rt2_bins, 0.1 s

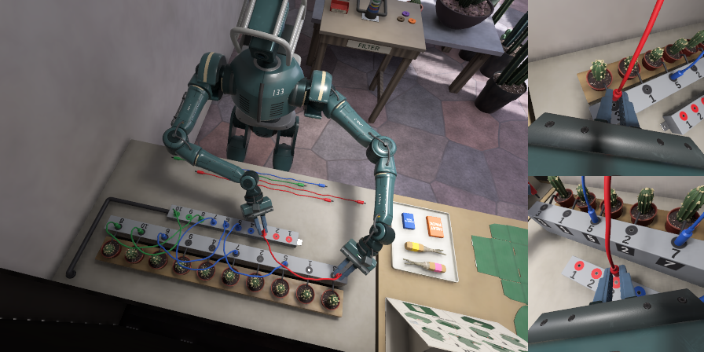R 553 99 897, 60 38 -71, 54 -84 1, 13. L 667 390 934, 57 -43 -70, -60 -80 1, 13. Base. Camera 897 107 1919, -49 -4 -87, -18 98 6

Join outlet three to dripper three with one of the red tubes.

0 126 129 126 128 128 128 254 126 128 126 128 127 128 254 128 128 128
